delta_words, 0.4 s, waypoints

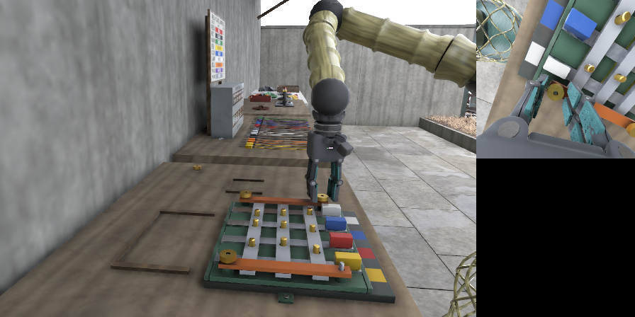R 210 303 812, 0 100 0, -100 0 -7, 38. Base. Camera 373, 0 26 97, 100 -1 0

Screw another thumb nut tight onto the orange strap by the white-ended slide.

R right 1 ccw 48 B500500500
